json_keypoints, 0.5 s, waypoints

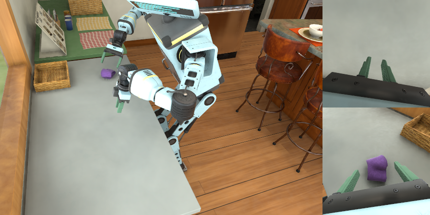R 406 -265 875, 49 58 -65, 84 -52 18, 100. L 454 266 940, 26 -1 -97, 3 100 0, 30. Base. Camera 596 1180 1741, -28 -70 -65, -94 33 5
{"right": {"points": [346.9, -334.2, 953.8, 355.9, -234.2, 864.8, 456.3, -296.2, 886.1]}, "left": {"points": [422.8, 266.7, 1056.1, 454.2, 290.8, 940.1, 452.8, 240.8, 940.1]}, "base": [0.0, 0.0, 0.000]}

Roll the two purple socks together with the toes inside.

{"right": {"points": [353.8, -326.3, 944.1, 366.1, -217.1, 865.6, 460.6, -297.2, 866.8]}, "base": [-0.1, -0.1, 0.000]}
